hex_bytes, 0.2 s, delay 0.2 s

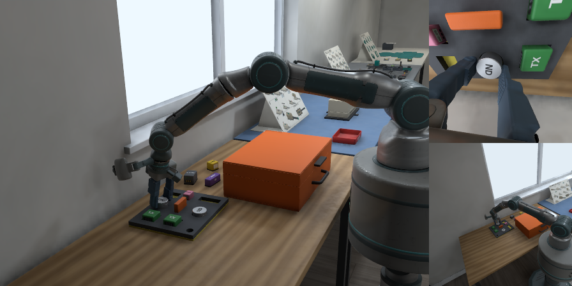R -220 644 1296, -18 97 15, -69 -1 -73, 45. Base. Camera 685, -1 32 95, 100 3 0

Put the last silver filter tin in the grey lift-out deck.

8008008008008008009C6800800800
